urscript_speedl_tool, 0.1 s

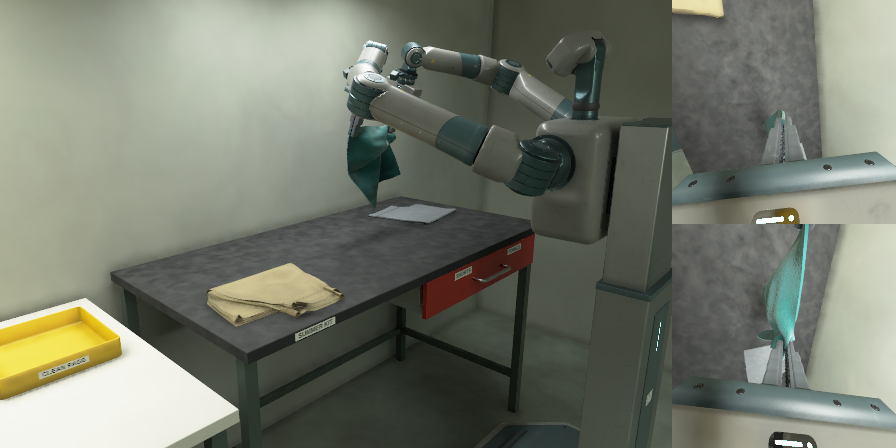R 191 182 1910, -25 94 25, -66 -35 67, 6. L 54 182 1776, -25 93 25, -66 -36 66, 3. Base. Camera 1432, 0 27 96, 100 2 0

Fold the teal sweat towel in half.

speedl(in_tool([0.010, 0.098, 0.162, -0.13, -0.02, -0.02]), a=5) # right
rq_move(242) # right
speedl(in_tool([0.015, 0.101, 0.162, -0.08, 0.03, 0.01]), a=5) # left
rq_move(255) # left
set_base([0.000, 0.000, 0.00])
